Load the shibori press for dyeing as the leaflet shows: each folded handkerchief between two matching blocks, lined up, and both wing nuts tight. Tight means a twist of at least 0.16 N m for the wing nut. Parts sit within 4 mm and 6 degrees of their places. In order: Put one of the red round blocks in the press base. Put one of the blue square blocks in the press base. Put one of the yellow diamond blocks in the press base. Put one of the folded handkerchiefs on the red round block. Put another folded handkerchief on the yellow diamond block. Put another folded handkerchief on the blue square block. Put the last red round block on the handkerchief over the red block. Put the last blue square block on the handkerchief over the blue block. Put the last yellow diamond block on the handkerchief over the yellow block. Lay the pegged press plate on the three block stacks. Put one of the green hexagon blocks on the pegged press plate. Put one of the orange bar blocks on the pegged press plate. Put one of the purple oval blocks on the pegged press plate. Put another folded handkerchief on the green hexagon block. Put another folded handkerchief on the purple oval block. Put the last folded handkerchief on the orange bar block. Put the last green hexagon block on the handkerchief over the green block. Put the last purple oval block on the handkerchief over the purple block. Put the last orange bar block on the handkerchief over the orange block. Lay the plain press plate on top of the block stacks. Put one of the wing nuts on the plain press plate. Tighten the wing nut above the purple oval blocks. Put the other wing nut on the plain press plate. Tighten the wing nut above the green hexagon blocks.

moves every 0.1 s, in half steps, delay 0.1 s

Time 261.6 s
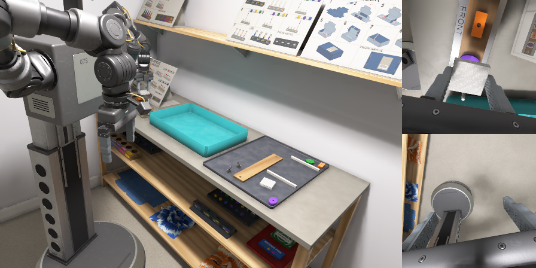C526 R454596418500600500473500404110e407509382 L423647686500600500583500556055e391532656

hold
hold
hold
L499520502 B500500500
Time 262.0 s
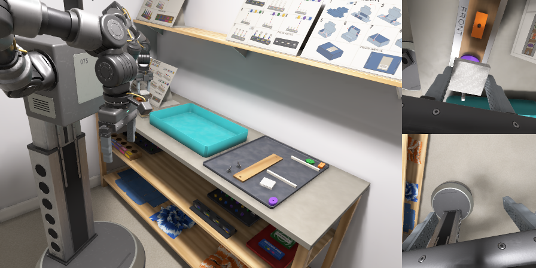C526 R455597418500600500473500404110e408509382 L423647686500600500583500556055e391532656

L504540502
L506558500
L506564500
L502552501
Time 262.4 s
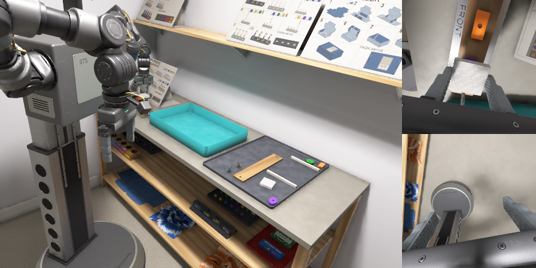C526 R454596419500600500473500404110e408509382 L423654686500600500583500556055e392538658

L500532500
L498514499
hold
hold
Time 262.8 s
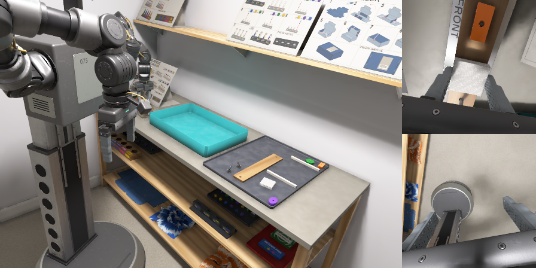C526 R454596419500600500473500404110e408509382 L423662686500600500583500556055e393544660

hold
hold
L500500500500500500511
hold
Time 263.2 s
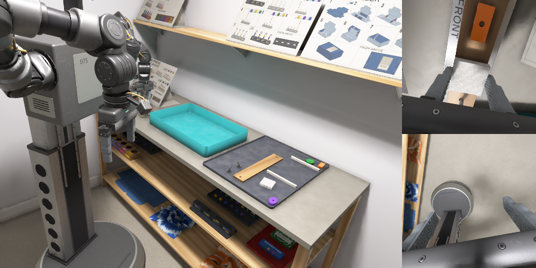C526 R455596419500600500473500404110e408509382 L423662686500600500583500556055e393544660

hold
hold
L500490500
L500468500
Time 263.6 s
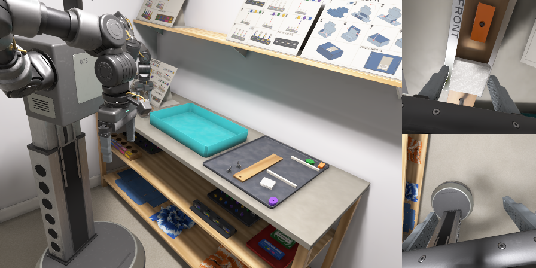C526 R454597419500600500473500404110e408509382 L423662686500600500583500556066e393544660

L498446499
L498430499
L504436495
L509460489
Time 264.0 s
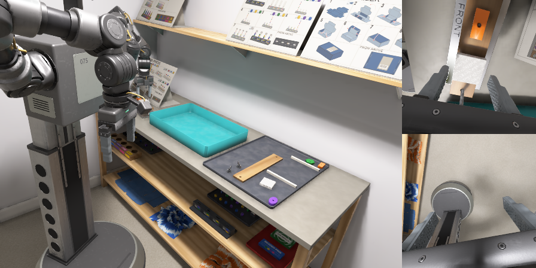C526 R454596419500600500473500404110e408509382 L423652687500600500583500556066e392536658

L526482474500498500503
L550496454500496500500
L570500432498496499500e522504509
L586500414498494499500e537508515
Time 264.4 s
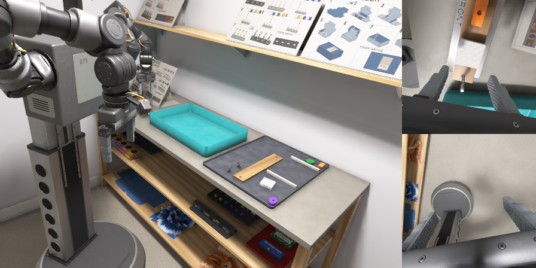C526 R454596419500600500473500404110e408509382 L429646681500600501582500558066e393531657

L593500407500494500500e552510520
L593500407500494500500e569510522
L593500407500492500500e581518523
L593500407500490500500e590524523
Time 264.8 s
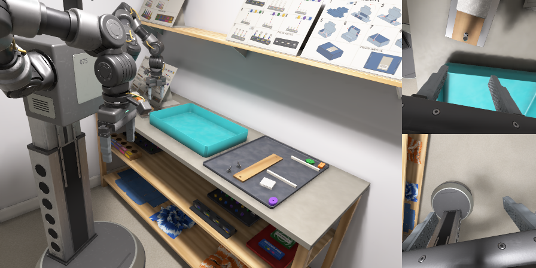C526 R454597418500600500473500404110e408509382 L448646662500600500579500561069e404533660

L593502407498490499500e598530519
L593500407498490499500e609536515
L594500405500490500500e620544509
L596500406500490500500e623554502
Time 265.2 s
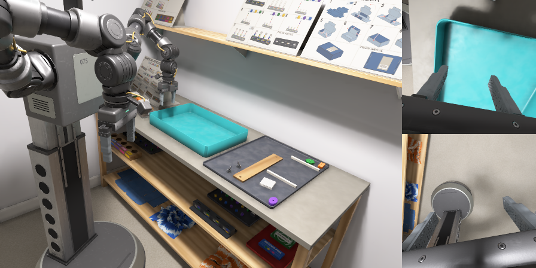C526 R454596419500600500473500404110e408508382 L467646642500600500575500567069e425539665

L593502407499488502500e622562494
L594500405500488500500e624572484
L594500405500488500500
L593500407500488500500
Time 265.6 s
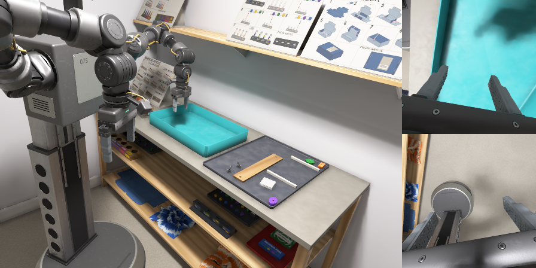C526 R455596419500600500473500404110e408508382 L487646622500600500569500572069e452552663

L580502418500490500500
Re500500500 L554502444500494500500e570534462
L537498463501496498500e549508475
L532496470501496498500e540500476
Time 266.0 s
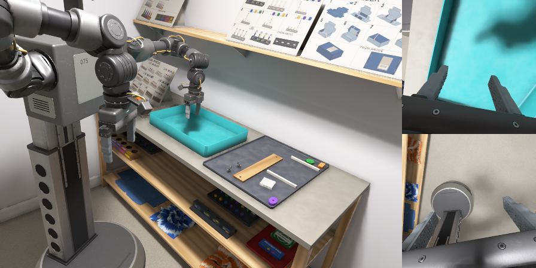C526 R455597418500600500473500404110e408509382 L503647605499600500564501577069e473565654

L530498469500496500500e539502475
L530500469500496500500e536500476
L545502456500496500500e550498463
L568502431500492500500e576492438
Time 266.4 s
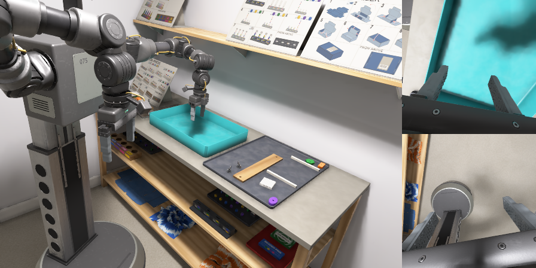C526 R454596419500600500473500404110e408508382 L510646599500600500561500579069e481565649

L585500412500490500500e592480415
Re502498501 L594498405500490500500e591464401
L594498405500490500500e584452392
L593498407501490498500e574460386
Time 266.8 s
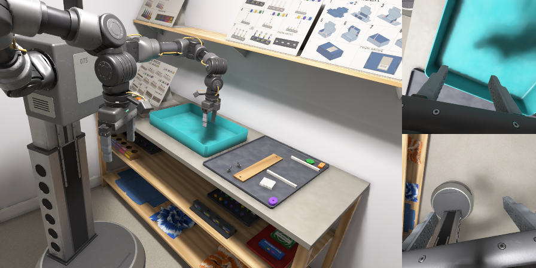C526 R455596419500600500473500404110e408508382 L527647582499600500556501583069e499561631

L592504409501490498500e564482388
L592516409501492498500e556508381
L587536411498492499500e547524383
L581558419498492499500e539538382
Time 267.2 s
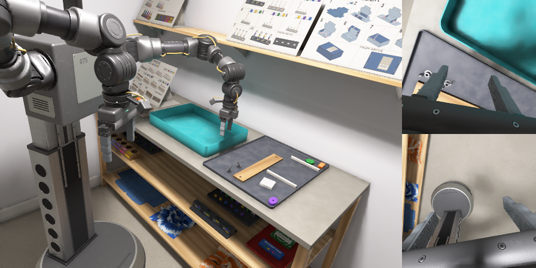C526 R454596419500600500473500404110e408508382 L547648562500600500550500587069e513556606

L575570423499494497500
L568576431501494498500
L556568443
L541552459
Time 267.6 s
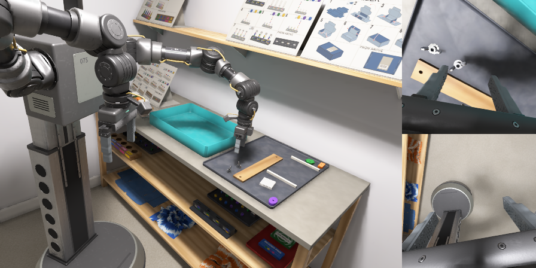C526 R455597419500600500473500404110e408508382 L563661545499600500545500589069e519566579

L523532477
L508516492
hold
hold
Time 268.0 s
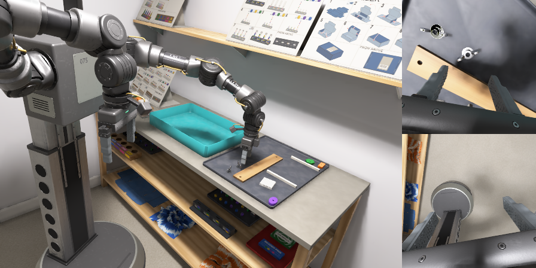C526 R455597418500600500473500404110e408508382 L569668539499600500545500589069e518574564

hold
hold
hold
B508500494
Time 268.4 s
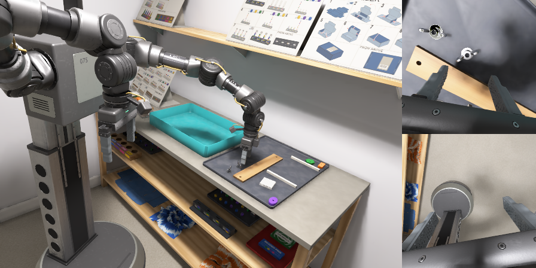C526 R455597419500600500473500404110e408508382 L569669539500600500545500589069e518574564

B523500483
B537499472
L508508490 B544499466
B542499469
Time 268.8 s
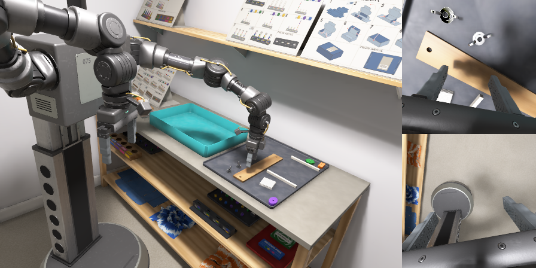C526 R457596413501600499469500405110e409508377 L577668528501600500549500587069e528574555

B532499476
R489494506 L493492506 B516500487
R484492513 L491490511
hold
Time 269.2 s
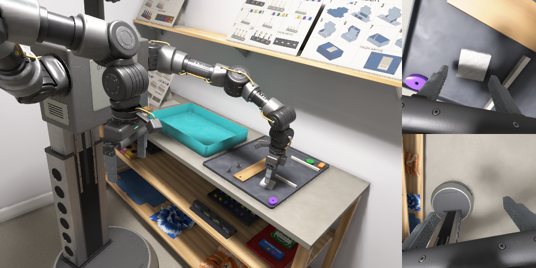C526 R464597399499600501462500407110e411508370 L591670506499600501555500583069e542574538

hold
L495498502
hold
hold
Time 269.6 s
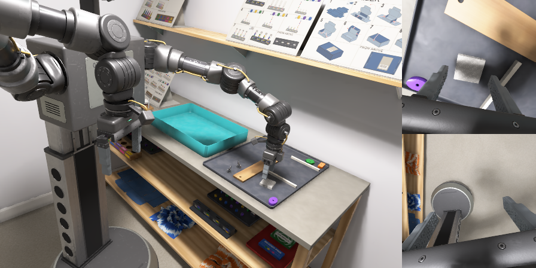C526 R460595403501600499463500407110e411508370 L588667509501600500555500584069e542574539

R505502498
hold
hold
hold
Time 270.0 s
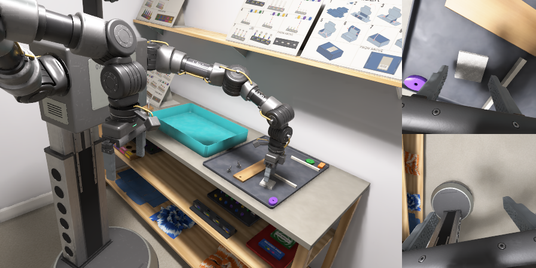C526 R463597401500600500463500407110e412508370 L590669508500600500555500584069e542574538

L504516500
L506530502500498500500
L503538503
L498536504
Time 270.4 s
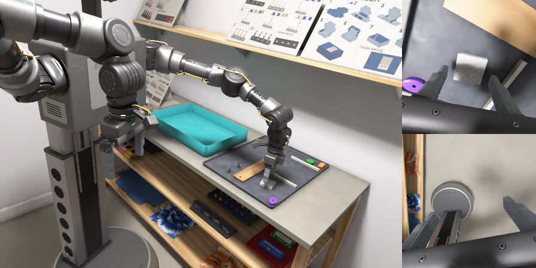C526 R462597401500600500463500407110e412508370 L590672508500600500554500584069e542576538

L497530501
L500522500
hold
L500504500
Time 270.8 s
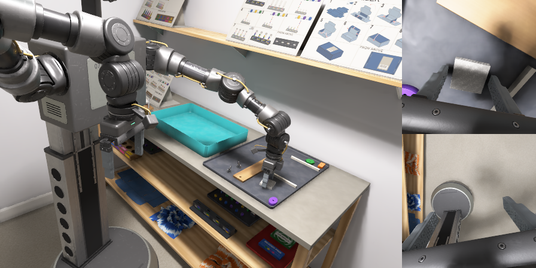C526 R462596401500600500463500407110e412508370 L590678509500600500554500584069e540582534

hold
L500500500500500500480
hold
hold
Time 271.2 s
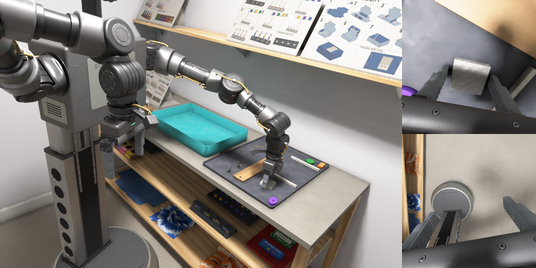C526 R462596401500600500463500407110e412508370 L590678509500600500554500584063e539582534

hold
hold
L499498502500500500493
L499498502500500500504
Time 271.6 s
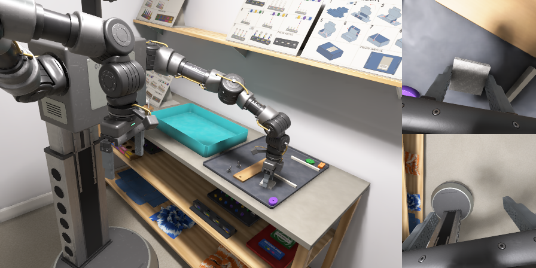C526 R462597401500600500463500407110e412508370 L590679509500600500554500584055e539583533

L500500500
hold
hold
hold
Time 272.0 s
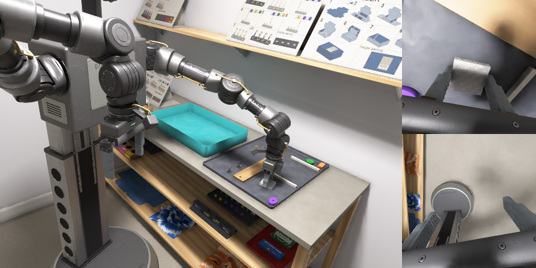C526 R462597401500600500463500407110e412508370 L590679509500600500554500584055e539583534

hold
L500478500
L496456505
L483438525
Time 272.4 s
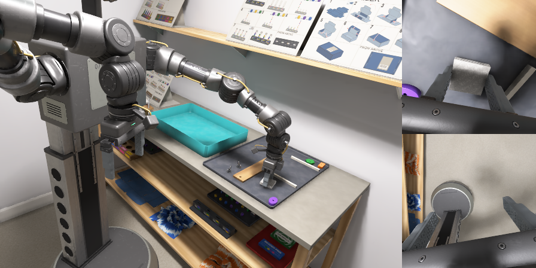C526 R462597401500600500463500407110e412508370 L590676508500600500554500584055e540581535

L465432548
L447434575499504502500e513434644
L433446593499506502500
L425456603499506502500
